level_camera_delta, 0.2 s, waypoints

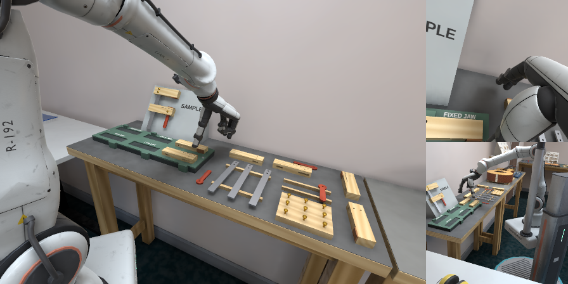R 18 314 715, -10 99 11, 73 0 68, 136, tips 22 -16 175, 34 148 177, 9 149 178, -14 57 94, -30 55 85. Base. Camera 392, 3 42 91, 100 -6 0

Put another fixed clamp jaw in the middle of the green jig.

R512500498500483499500t500500500i500500500m500499500r500500499l500500500 B500500500
